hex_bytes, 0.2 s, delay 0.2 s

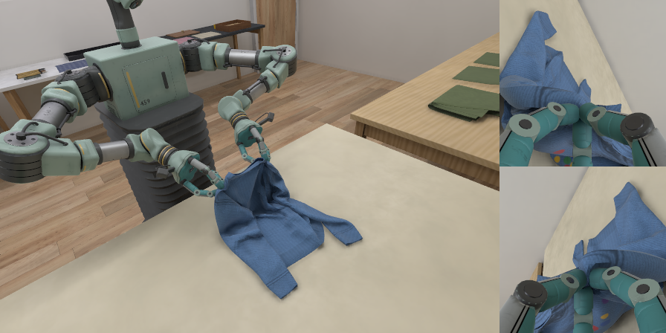R -118 459 545, 83 31 -47, -22 95 24, 3, tips 0 -4 147, 9 9 147, -10 7 145. L 5 460 660, 41 31 -86, 21 -95 -24, 1, tips 0 5 147, 6 -8 147, -9 -6 145. Base. Camera 601, -5 59 80, 100 8 0

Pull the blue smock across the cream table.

7DD95378B7B083C80BD7A8008008008008008008008008007EB6AA78D8498387EED88800800800800800800800800800800800800
